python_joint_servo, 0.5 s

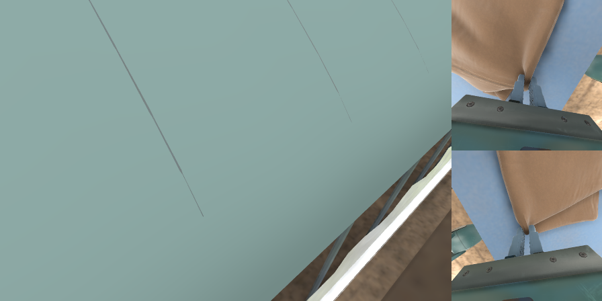R joints 93 28 -104 129 76 -80 13, 323 -65 41, 14 0 -99, 99 -1 14, 11. L joints 90 51 -102 137 72 -82 -3, 332 165 42, 16 0 -99, -99 1 -16, 12. Torso joints 322. Base. Camera 1344 -1074 1065, -57 49 -66, 64 77 2
right.servo_j([1.628, 0.489, -1.817, 2.256, 1.327, -1.398, 0.233])
right.gripper.move(0.011)
left.servo_j([1.564, 0.896, -1.775, 2.386, 1.254, -1.424, -0.054])
left.gripper.move(0.012)
torso.move(0.322)
base.move(0.000, 0.000, 0.000)

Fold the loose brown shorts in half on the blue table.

right.gripper.move(0.049)
left.servo_j([1.566, 0.896, -1.774, 2.387, 1.257, -1.425, -0.054])
left.gripper.move(0.048)
